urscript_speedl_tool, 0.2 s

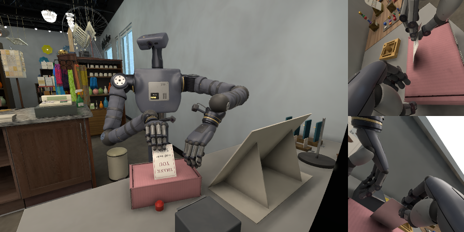R -43 238 564, 17 71 -69, 21 -71 -68, 0, tips 15 41 124, 21 51 125, 4 51 125, -13 46 122, -28 49 109. L 74 282 548, 0 100 1, 77 0 64, 35, tips 15 -22 124, 21 -71 125, 4 -71 125, -13 -71 122, -28 -73 109. Base. Camera 1262, 0 21 98, 100 0 0

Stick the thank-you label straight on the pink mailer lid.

speedl(in_tool([0.003, -0.083, 0.026, 0.00, 0.00, 0.00]), a=5) # right
rq_move(255) # right
set_thumb([0.000, 0.000, 0.000]) # right
set_index([0.000, 0.000, 0.000]) # right
set_middle([0.000, 0.000, 0.000]) # right
set_ring([0.000, 0.000, 0.000]) # right
set_little([0.000, 0.000, 0.000]) # right
speedl(in_tool([0.005, -0.020, 0.011, 0.00, 0.00, 0.00]), a=5) # left
rq_move(181) # left
set_thumb([0.000, -0.001, 0.000]) # left
set_index([-0.001, 0.000, 0.000]) # left
set_middle([0.000, -0.001, 0.000]) # left
set_ring([0.000, 0.000, 0.000]) # left
set_little([0.000, 0.000, 0.000]) # left
set_base([0.000, 0.000, 0.00])
